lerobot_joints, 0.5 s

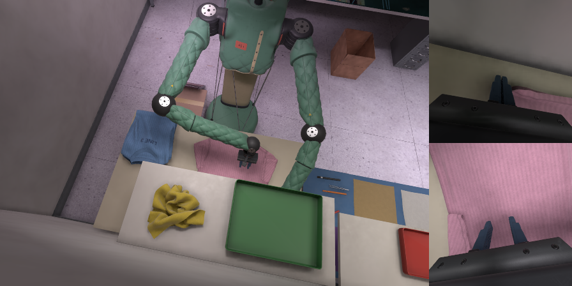R joints 83 17 -106 101 -119 73 92, 730 110 101, 29 0 -96, 0 -100 0, 37. L joints 79 19 -118 40 72 -22 -132, 1170 284 25, 70 -1 -71, 0 -100 1, 2. Torso joints 738. Camera 1159 -45 1434, -38 -3 -93, -18 98 4
{"right_j1.pos": 83.4, "right_j2.pos": 16.8, "right_j3.pos": -106.4, "right_j4.pos": 101.3, "right_j5.pos": -118.6, "right_j6.pos": 73.4, "right_j7.pos": 92.4, "right_grip.pos": 33, "left_j1.pos": 78.9, "left_j2.pos": 19.5, "left_j3.pos": -117.9, "left_j4.pos": 40.0, "left_j5.pos": 72.1, "left_j6.pos": -21.7, "left_j7.pos": -132.4, "left_grip.pos": 2, "t1.pos": 738.1}

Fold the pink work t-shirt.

{"right_j1.pos": 81.0, "right_j2.pos": 8.1, "right_j3.pos": -104.2, "right_j4.pos": 95.8, "right_j5.pos": -110.3, "right_j6.pos": 75.9, "right_j7.pos": 92.8, "right_grip.pos": 33, "left_j1.pos": 79.0, "left_j2.pos": 19.5, "left_j3.pos": -118.0, "left_j4.pos": 40.1, "left_j5.pos": 71.9, "left_j6.pos": -21.8, "left_j7.pos": -132.2, "left_grip.pos": 0, "t1.pos": 737.4}
